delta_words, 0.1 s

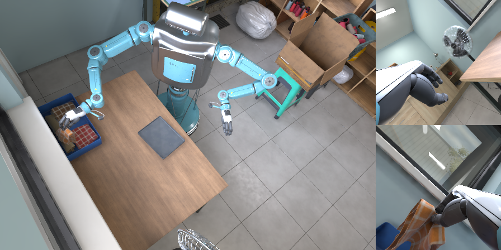R -476 1300 656, -56 67 -49, -51 -74 -44, 0, tips 14 35 125, 18 50 125, 5 50 126. L 423 1391 741, 12 77 -63, -14 64 75, 28, tips 15 -25 125, 21 -68 125, 4 -68 125. Base. Camera 1505, 12 87 48, 99 -13 0

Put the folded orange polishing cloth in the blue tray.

R left 9 down 4 near 4 close 1t503524491i501484493m500492496 L open 1t500501500i500500500m500500500 B500500500
